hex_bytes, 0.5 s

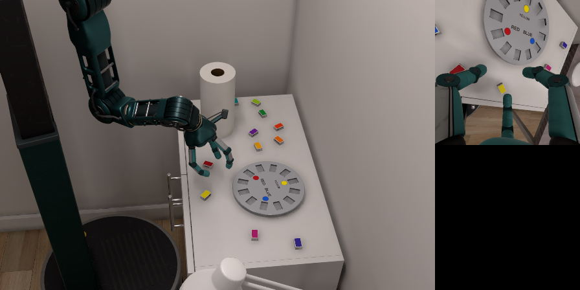R 1 1156 1138, 42 88 -20, -3 -21 -98, 69, tips 0 -50 153, 34 20 153, -34 20 153. Base. Camera 1255, 0 69 73, 100 0 0

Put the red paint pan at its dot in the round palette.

6153DE85F84A7E96CFBAC8008C47F47B87C97F58487C97F5800800800
